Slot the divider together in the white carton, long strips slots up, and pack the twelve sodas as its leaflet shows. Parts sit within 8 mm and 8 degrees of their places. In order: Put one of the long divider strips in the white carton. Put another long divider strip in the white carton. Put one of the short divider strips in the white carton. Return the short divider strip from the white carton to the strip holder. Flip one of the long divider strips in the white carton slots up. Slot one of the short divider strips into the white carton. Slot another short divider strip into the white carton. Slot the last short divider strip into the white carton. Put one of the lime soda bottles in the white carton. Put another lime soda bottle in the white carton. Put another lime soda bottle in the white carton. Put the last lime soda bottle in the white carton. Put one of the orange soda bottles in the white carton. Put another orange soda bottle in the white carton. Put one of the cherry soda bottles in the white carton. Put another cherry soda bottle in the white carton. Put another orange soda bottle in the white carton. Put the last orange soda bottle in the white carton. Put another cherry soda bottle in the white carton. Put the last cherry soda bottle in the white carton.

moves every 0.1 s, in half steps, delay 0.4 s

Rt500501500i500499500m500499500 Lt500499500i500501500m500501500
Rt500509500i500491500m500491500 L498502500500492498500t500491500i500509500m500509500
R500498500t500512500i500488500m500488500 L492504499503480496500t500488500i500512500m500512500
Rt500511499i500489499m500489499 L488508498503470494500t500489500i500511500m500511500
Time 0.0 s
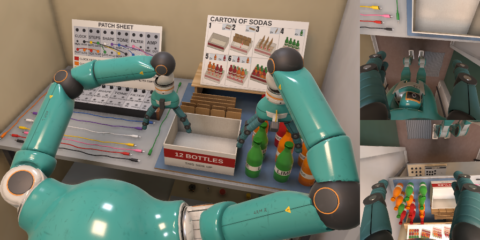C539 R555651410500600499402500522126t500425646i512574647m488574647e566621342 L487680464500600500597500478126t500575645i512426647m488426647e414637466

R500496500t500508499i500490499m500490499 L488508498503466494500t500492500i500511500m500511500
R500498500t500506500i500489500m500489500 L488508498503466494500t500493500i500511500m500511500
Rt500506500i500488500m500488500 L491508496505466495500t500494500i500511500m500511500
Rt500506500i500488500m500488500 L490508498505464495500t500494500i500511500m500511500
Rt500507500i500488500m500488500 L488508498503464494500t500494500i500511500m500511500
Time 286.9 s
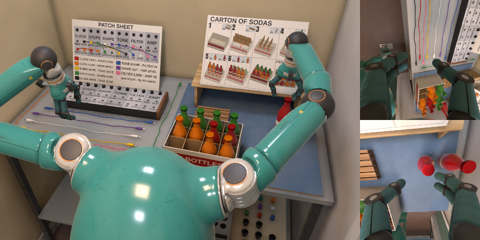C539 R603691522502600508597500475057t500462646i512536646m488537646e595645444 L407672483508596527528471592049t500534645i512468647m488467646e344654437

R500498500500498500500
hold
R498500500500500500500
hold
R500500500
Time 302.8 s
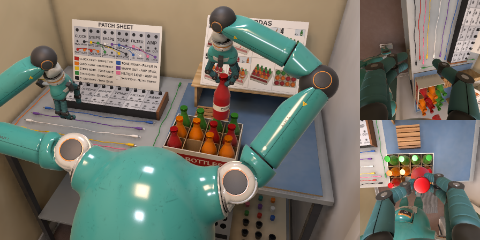C539 R527647481509597524597497475013t500486644i512515646m488516645e583615430 L407672483508596527528471592049t500534645i512468647m488467646e344654437

R463586491
R486592498
R498576500
R502550500500500500500
R500524498
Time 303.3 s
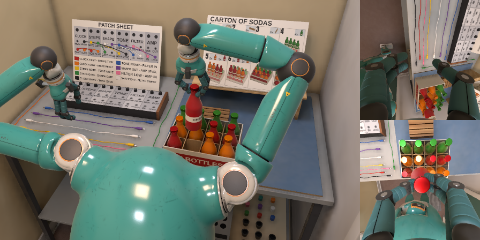C539 R507658475509597524597497475013t500486644i512515646m488516645e573613438 L407672483508596527528471592049t500534645i512468647m488467646e344654437

hold
R500498500
hold
hold
hold
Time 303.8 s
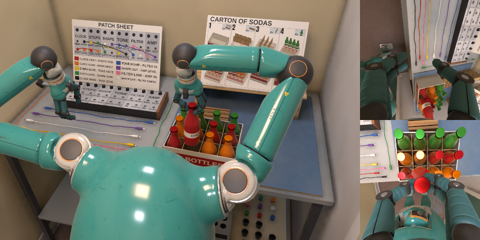C539 R507670474509597524597497475013t500486644i512515646m488516645e574617442 L407672483508596527528471592049t500534645i512468647m488467646e344654437

R501506496
R503514494
R505514497
R502510500
R500510500
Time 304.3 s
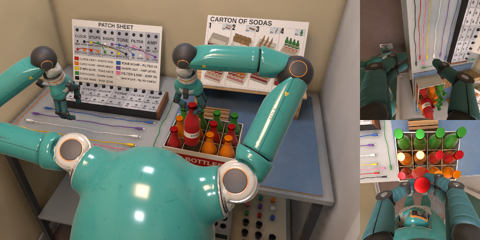C539 R507671474509597524597498475013t500486644i512515646m488516645e575617442 L407672483508596527528471592049t500534645i512468647m488467646e344654437

R498512500e498500500
R498516500e498500500
R500522498e499504504
R500536500e500510512
R498552502498500500500e496516520
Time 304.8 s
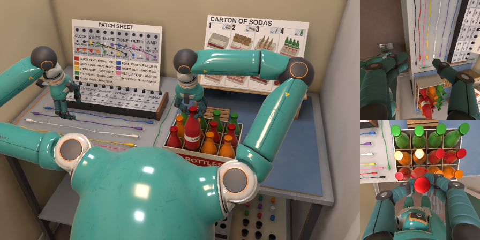C539 R508675474509597524597498475013t500486644i512515646m488516645e575618442 L407672483508596527528471592049t500534645i512468647m488467646e344654437

R497568504e493524525
R497576504498500498500e493526527
R498564502e494522523
R498548498e497516518
R500528498e498510510
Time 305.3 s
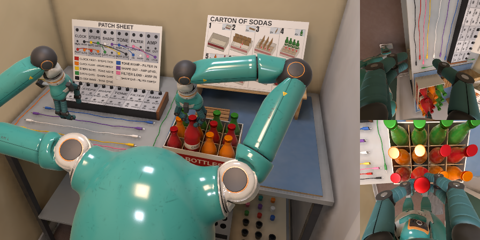C539 R507688474509597523597497475013t500486644i512515646m488516645e575622446 L407672483508596527528471592049t500534645i512468647m488467646e344654437

R500518500e499506506
R500508500
Rt500525486i500477489m500477490
hold
hold
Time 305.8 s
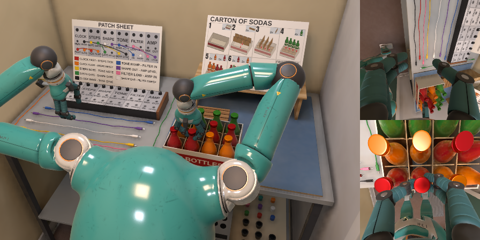C539 R507700474510597522597496475013t500486644i512515646m488516645e574627451 L407672482508596527528471592049t500534645i512468647m488467646e344654437

R500502500t500513495i500488496m500488496
Rt500500501i500499500m500499500
R500500500t500498500i500501500m500501500
Rt500498500i500502500m500503500
Rt500497499i500503499m500503499
R500498500t500491500i500508500m500508500
R500484500t500482501i500518500m500517501
R500464498t500476501i500523500m500523501
R507440495i500518500m500517500
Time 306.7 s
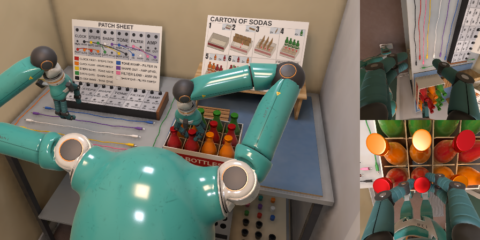C539 R507700474510597522597496475019t500482644i512518646m488519646e574626451 L407672483508596527528471592049t500534645i512468647m488467646e344654437

R518422491i500510500m500510500
R542420481t500496500
R562428470e555486433
R567434465e556490427
R565438467e550498434
